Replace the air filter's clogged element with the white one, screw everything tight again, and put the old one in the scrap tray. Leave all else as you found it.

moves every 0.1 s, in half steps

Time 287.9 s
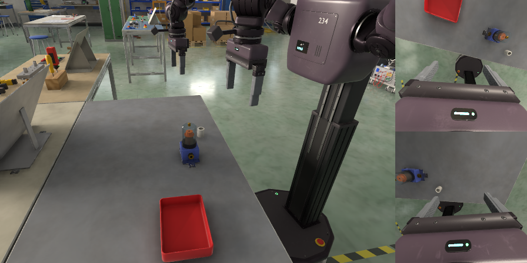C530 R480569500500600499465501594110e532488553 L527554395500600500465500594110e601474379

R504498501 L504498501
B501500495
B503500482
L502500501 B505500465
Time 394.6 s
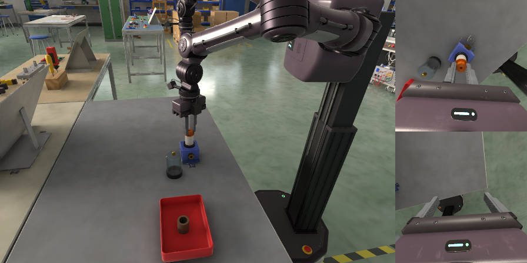C530 R487569549500600499499501600110e553488581 L494606435500600500581500558022e545506390

L504498500500612500500
L504498500500612500500e496492510
L504498500500612500500e496506504
L504498500500612500500
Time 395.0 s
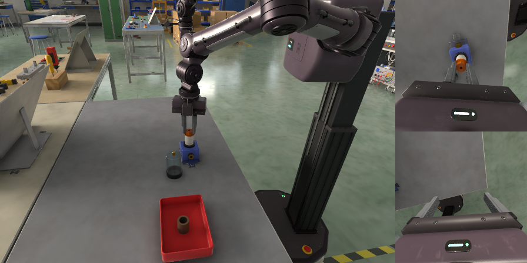C530 R486569549500600499499501600110e553488581 L493606435500600500597500477022e545503391

L504498500500612500500e494506508
L504498500500610500500
L504498500500610500500e496506504
L504498500500612500500
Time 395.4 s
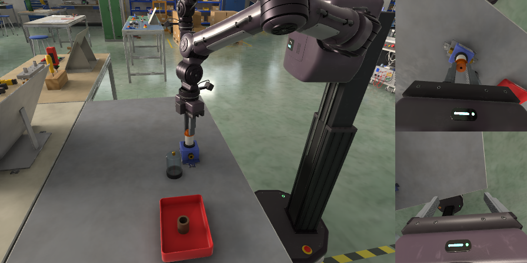C530 R486569549500600499499501600110e554488581 L493606435500600500547500412022e545503391

L504498500500612498500e494504508
L504498500500612500500e494508506
L504498500500612500500e496504506
L504498500500612500500e496504506
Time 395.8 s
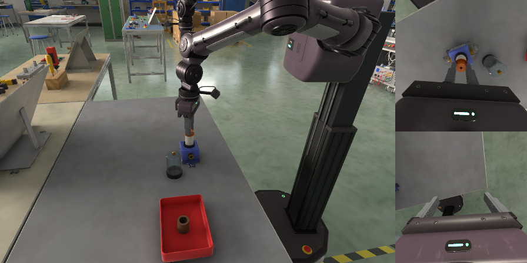C530 R486569549500600499499501600110e554488581 L493606435500600500464500407022e545503392

L504498500500612500500e496504506
L504498500500612500500e494508506
L504498500500612500500
L504498500500612500500e494500510
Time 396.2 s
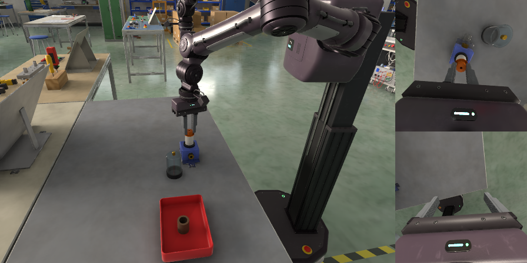C530 R486569549500600499499501600110e554488581 L493606435500600500406500465022e545503392

L504498500500612500500
L504498500500612500500
L504498500500612500500
L504498500500604500500
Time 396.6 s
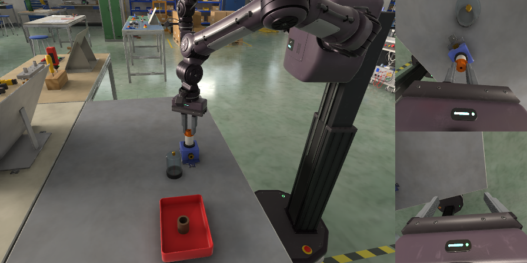C530 R486569549500600499499501600110e554488581 L494606435500600500412500548022e545500393

L504498500500564500500
L502498500500522500500
hold
hold
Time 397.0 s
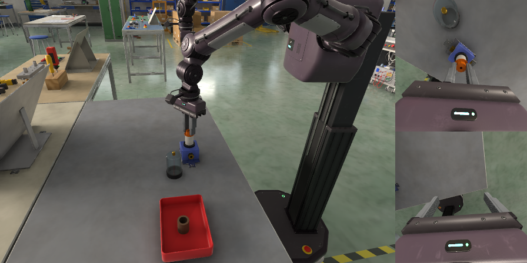C530 R486569549500600499499501600110e554488581 L494606435500600500430500571022e545498395

L502498500500498500510
L502498500500496500509
L502498500500496500500
L502498500500496500500
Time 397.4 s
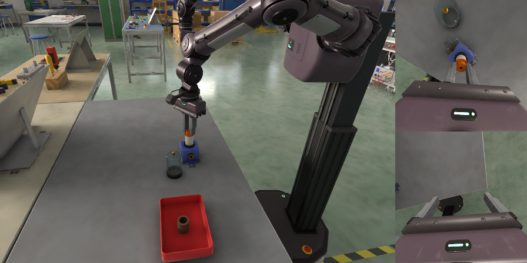C530 R486569549500600499499501600110e553488581 L494606435500600500428500570022e545498395

L502498500500486500500
L504500498500468500500
L504500498500434500500
L502498498500400500500
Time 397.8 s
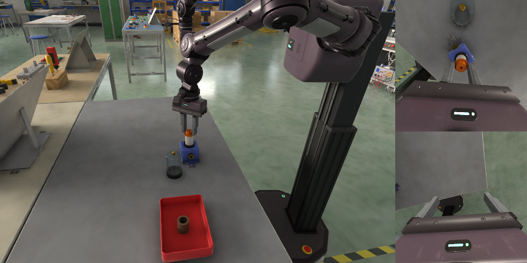C530 R486569549500600499499501600110e553488581 L494606435500600500408500538031e545500393

L502498498500386500500
L502500500500382500500
L502500500500382500500
L504498500500382500500
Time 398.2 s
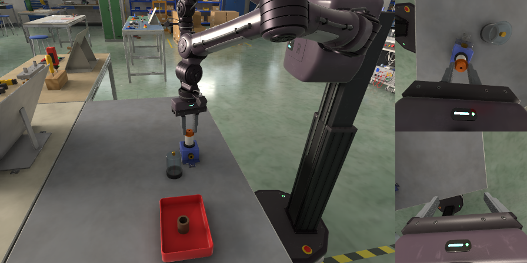C530 R486569549500600499499501600110e553488581 L493606435500600500408500462031e545506390

L504498500500382500500e496520500
L502498500500384500500
L502498500498384500500
L502500500498382500500e496508504
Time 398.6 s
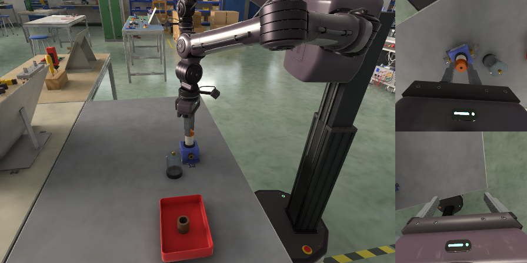C530 R486569549500600499499501600110e553488581 L494606435501600500483500401031e545511389

L502500500500382500500
L502498500500382502500e498498504
L504498498500382500500
L504498500500382500500e496500506
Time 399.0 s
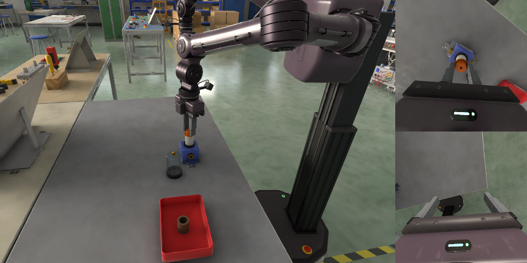C530 R486569549500600499499501600110e554489581 L494606435500600500558500418031e546511388

L502500500500382500500
L502498500500384500500e494498510
L504500498500382500500
L502498500500382500500e496496508
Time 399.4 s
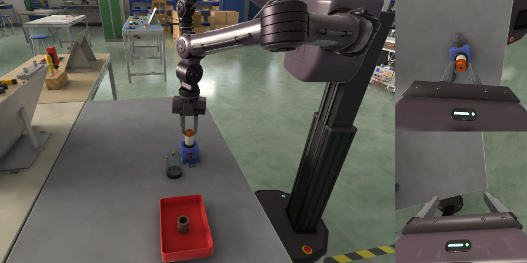C530 R486569549500600499499501600110e553488581 L494606435500600500600500505031e546512388

L504498500500382500500
L502496500500382500500e494498510
L504500500500382500500
L502498500500382500500e496500506
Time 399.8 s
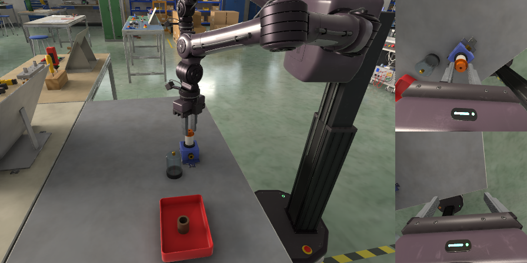C530 R486569549500600499499501600110e553488581 L494606435500600500558500581031e546512388

L502500498500382500500e496500506
L502498500500390500500
L504498500500432500500
hold
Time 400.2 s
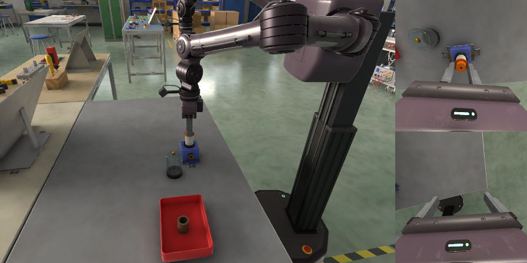C530 R486569549500600499499501600110e553488581 L494606435500600500498500600031e546513388

hold
L502498500500500500500
hold
L502500500500500500485
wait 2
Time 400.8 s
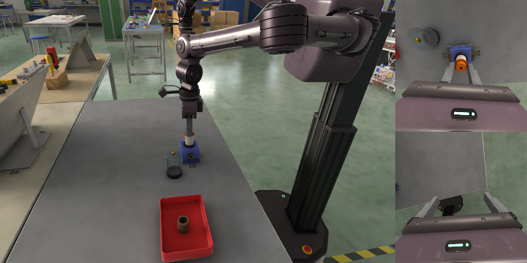C530 R486569549500600499499501600110e553488581 L493606435500600500498500600030e546513388

hold
hold
hold
L504498500500508500500
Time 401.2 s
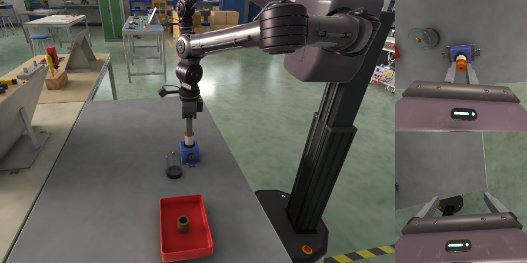C530 R486569549500600499499501600110e553488581 L493606435500600500499500600023e546513388

L504498500500548500490
L504498500500590500500e496482510
L504498500500608500500
L504498500500610500500e496480512
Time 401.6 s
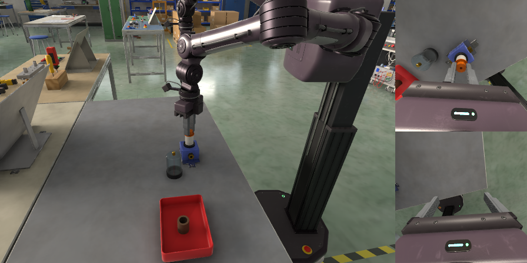C530 R486569549500600499499501600110e553488581 L493606435500600500561500580022e545510389

L504498500500612500500
L504498500500612500500e496474516
L504498500500612500500
L504498500500612500500
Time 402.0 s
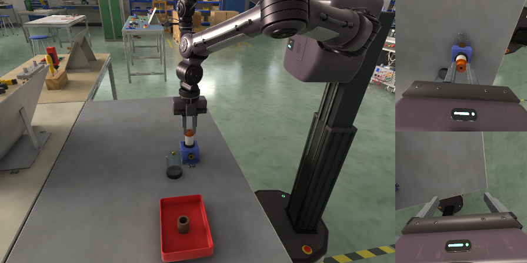C530 R486569549500600499499501600110e553488581 L494606435500600500600500507022e545504391

L504498500500612500500e494496512
L504498500500612500500e494504508
L504498500500612500500
L504498500500612500500e494506508
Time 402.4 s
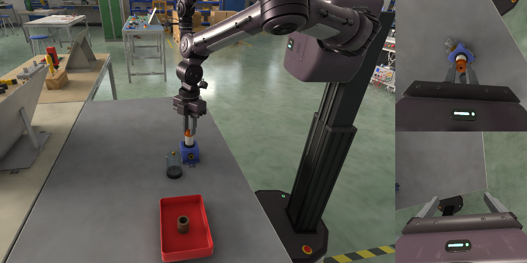C530 R486569549500600499499501600110e553488581 L494606435500600500571500429022e545503392

L502498500500612500500
L502498500500610500500e494508506
L502498500500612500500
L502498500500612500500e494506508
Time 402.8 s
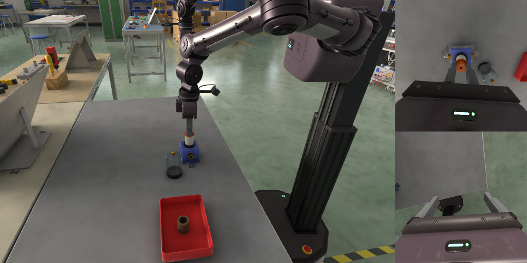C530 R486569549500600499499501600110e553488581 L494606435500600500493500400022e545503392

L502498500500612500500e496508504
L502498500500612500500e496504506
L502498500500612500500e496502506
L502498500500612500500
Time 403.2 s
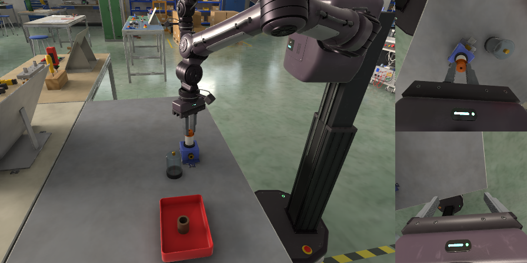C530 R486569549500600499499501600110e554488581 L494606435500600500427500431022e545503392

L502498500500612500500e496502506
L502498500500612500500
L502498500500612500500e496506504
L504498500500612500500
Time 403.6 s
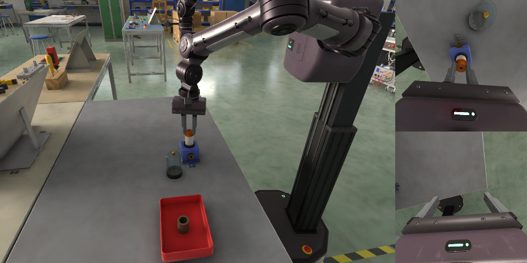C530 R486569549500600499499501600110e553488581 L494607435500600500402500520022e545503392

L504498500500612500500
L504498500500604500500
L504498500500564500500
L504498500500522500500
